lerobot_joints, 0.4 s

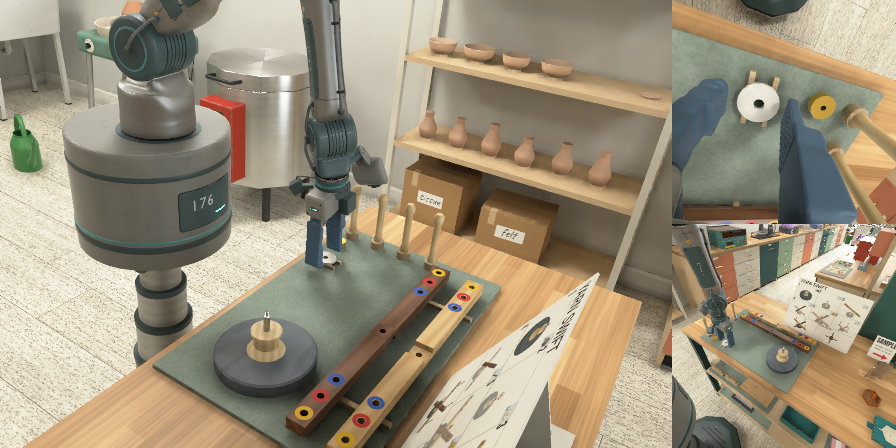R joints -4 42 127 43 13 -38, 439 69 37, 0 16 -99, -1 99 16, 56. Torso joints 304. Base. Camera 964 -811 654, -45 75 -48, 84 54 8
{"j1.pos": -4.2, "j2.pos": 42.1, "j3.pos": 127.5, "j4.pos": 42.8, "j5.pos": 13.3, "j6.pos": -38.4, "grip.pos": 62, "t1.pos": 304.3, "forward.pos": 0.0, "left.pos": 0.0, "turn_left.pos": 0.0}

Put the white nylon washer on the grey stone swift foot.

{"j1.pos": -3.9, "j2.pos": 43.4, "j3.pos": 127.3, "j4.pos": 46.5, "j5.pos": 12.4, "j6.pos": -42.5, "grip.pos": 62, "t1.pos": 304.4, "forward.pos": 0.0, "left.pos": -0.1, "turn_left.pos": 0.0}
